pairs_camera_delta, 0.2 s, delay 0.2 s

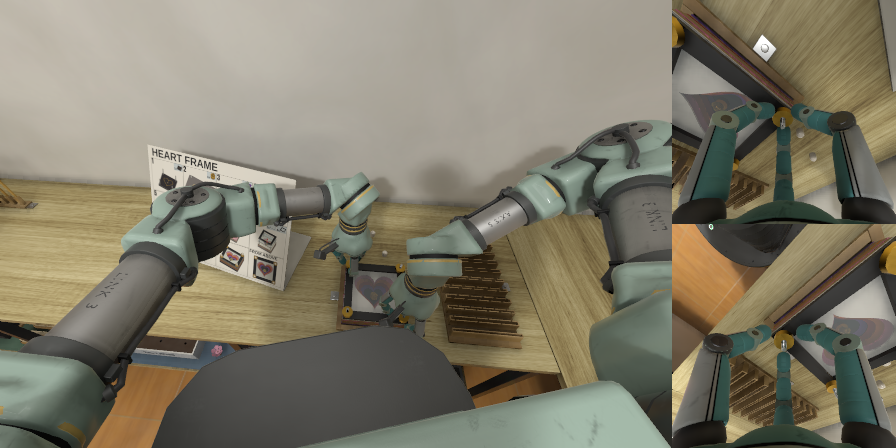R 153 205 608, 0 65 76, -23 -74 63, 34, tips 0 -25 147, 22 12 147, -22 12 147. L 37 100 702, 0 65 76, -92 -30 25, 23, tips 0 18 147, 18 -10 146, -17 -10 147. Base. Camera 667, 0 -64 -77

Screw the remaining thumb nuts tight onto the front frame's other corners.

R: position x=+1 y=+3 z=+4 rotation rx=-0.1 ry=-6.2 rz=-7.4 thumb thumb_x=+0 thumb_y=+0 thumb_z=+0 index index_x=+0 index_y=+0 index_z=+0 middle middle_x=-1 middle_y=+0 middle_z=+0 | L: position x=+0 y=+1 z=+0 rotation rx=+0.1 ry=+18.7 rz=+22.3 grip=-18 thumb thumb_x=+0 thumb_y=-8 thumb_z=-3 index index_x=-8 index_y=+5 index_z=-3 middle middle_x=+9 middle_y=+5 middle_z=-4 | base forward=+0 left=+0 turn_left=+0.0
